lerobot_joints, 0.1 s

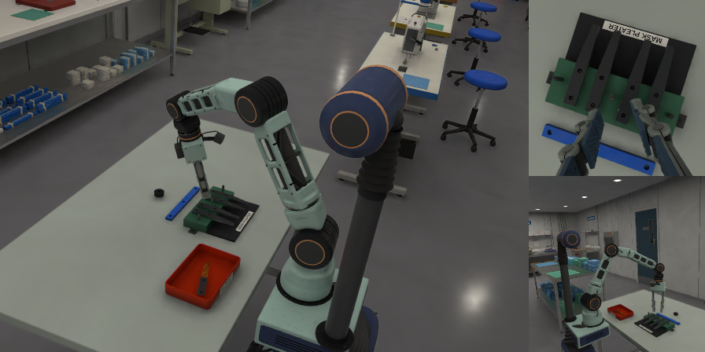R joints -3 25 -31 98 -1 68 -59, 421 -216 957, -23 -15 -96, -55 84 -1, 38. Torso joints 279. Base. Camera -122 1035 1828, 24 -83 -51, -93 -34 12
{"j1.pos": -3.5, "j2.pos": 24.9, "j3.pos": -31.4, "j4.pos": 98.4, "j5.pos": -1.1, "j6.pos": 67.9, "j7.pos": -58.9, "grip.pos": 28, "t1.pos": 279.2, "forward.pos": 0.0, "left.pos": 0.0, "turn_left.pos": 0.0}

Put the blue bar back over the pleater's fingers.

{"j1.pos": -5.6, "j2.pos": 27.1, "j3.pos": -29.9, "j4.pos": 96.6, "j5.pos": -6.9, "j6.pos": 67.6, "j7.pos": -63.4, "grip.pos": 28, "t1.pos": 279.2, "forward.pos": -0.1, "left.pos": -0.1, "turn_left.pos": 0.0}
